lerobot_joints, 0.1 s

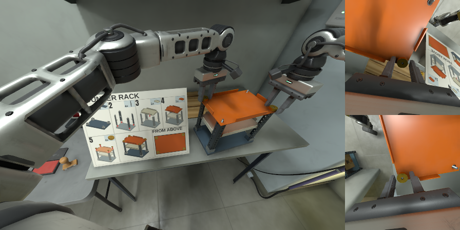R joints 113 40 -118 74 -70 82 87, 535 -277 229, 0 0 -100, 85 52 0, 37. L joints 99 -2 -95 50 100 -91 -89, 539 -21 228, 0 0 -100, -64 77 0, 37. Torso joints 471. Base. Camera 120 19 508, 70 17 -69, 23 -97 0
{"right_j1.pos": 112.8, "right_j2.pos": 39.7, "right_j3.pos": -118.5, "right_j4.pos": 74.5, "right_j5.pos": -69.8, "right_j6.pos": 82.2, "right_j7.pos": 87.4, "right_grip.pos": 34, "left_j1.pos": 98.5, "left_j2.pos": -2.1, "left_j3.pos": -95.2, "left_j4.pos": 49.8, "left_j5.pos": 99.7, "left_j6.pos": -91.4, "left_j7.pos": -89.0, "left_grip.pos": 34, "t1.pos": 471.1, "forward.pos": 0.0, "left.pos": 0.0, "turn_left.pos": 0.0}

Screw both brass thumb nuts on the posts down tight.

{"right_j1.pos": 111.0, "right_j2.pos": 40.5, "right_j3.pos": -115.3, "right_j4.pos": 74.7, "right_j5.pos": -71.9, "right_j6.pos": 83.5, "right_j7.pos": 58.5, "right_grip.pos": 34, "left_j1.pos": 98.7, "left_j2.pos": -1.9, "left_j3.pos": -95.5, "left_j4.pos": 50.1, "left_j5.pos": 100.2, "left_j6.pos": -91.1, "left_j7.pos": -59.9, "left_grip.pos": 34, "t1.pos": 471.3, "forward.pos": 0.1, "left.pos": 0.0, "turn_left.pos": 0.0}
